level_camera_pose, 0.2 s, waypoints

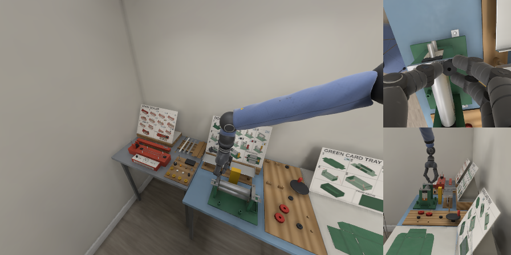R 167 646 482, -1 100 -1, 61 1 80, 12, tips 0 -18 176, 15 17 177, -15 17 178. Base. Camera 828, 0 56 83, 100 0 0
R542661370499600499561501580012t500500500i500500500m500500500 B500500500

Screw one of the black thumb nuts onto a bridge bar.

R542661370499600499561501580001t500510496i500493498m500493497
